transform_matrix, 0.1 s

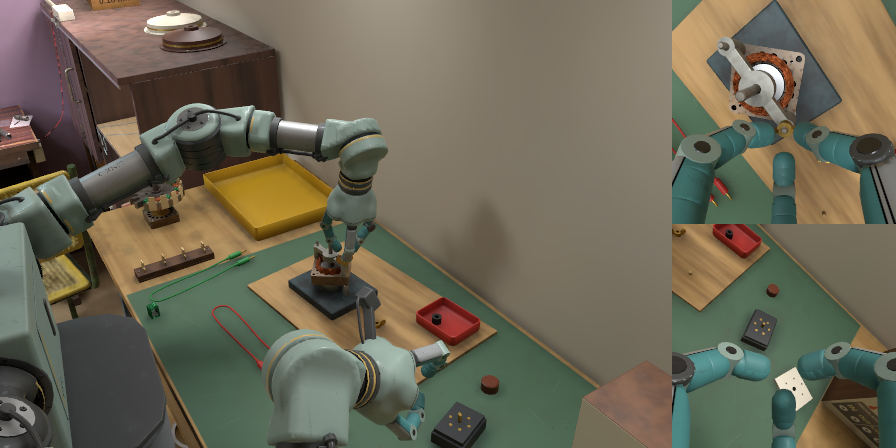R 518 -270 228, 71 34 -61, 42 -91 0, 24, tips 0 -20 133, 17 9 133, -17 10 133. L 622 176 138, -5 20 -98, 99 14 -3, 17, tips 0 17 147, 14 -8 146, -14 -8 146. Base. Camera 201 -777 804, 34 79 -51, 91 -41 -4
right matrix: 0.556 0.424 0.715 0.518 0.257 -0.905 0.338 -0.270 0.790 -0.004 -0.612 0.228; gripper: 0.024; thumb: 0.000 -0.020 0.133; index: 0.017 0.009 0.133; middle: -0.017 0.010 0.133
left matrix: -0.131 0.990 -0.054 0.622 0.970 0.139 0.198 0.176 0.203 -0.027 -0.979 0.138; gripper: 0.017; thumb: 0.000 0.017 0.147; index: 0.014 -0.008 0.146; middle: -0.014 -0.008 0.146
base: 0.000 0.000 0.000

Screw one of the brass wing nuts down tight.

right matrix: 0.556 0.424 0.715 0.518 0.258 -0.905 0.337 -0.270 0.790 -0.003 -0.613 0.228; index: 0.018 0.010 0.133; middle: -0.018 0.010 0.133
left matrix: -0.716 0.696 -0.051 0.624 0.675 0.710 0.202 0.173 0.177 0.110 -0.978 0.137; middle: -0.014 -0.008 0.147
